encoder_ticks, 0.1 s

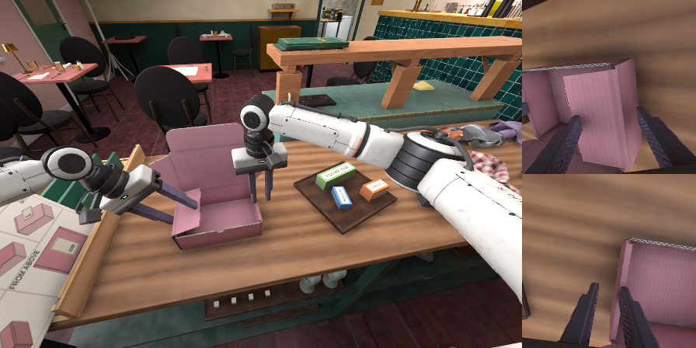R joints 80 20 -78 79 78 -97 56, 523 -97 84, 0 -2 -100, -1 100 -2, 29. L joints 83 49 -93 93 106 -56 39, 520 130 77, 11 -53 -84, 0 85 -53, 78. Torso joints 340. Base. Head -12 42. Camera 150 -17 516, 73 -16 -67, -21 -98 0
2953,2279,1158,2942,2935,944,2687,29,2992,2602,993,3105,3255,1409,2489,78,340,0,0,2048,1911,2527

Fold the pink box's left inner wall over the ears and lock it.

2945,2275,1149,2935,2928,950,2686,30,2990,2600,993,3101,3255,1410,2487,46,339,0,0,2048,1911,2527
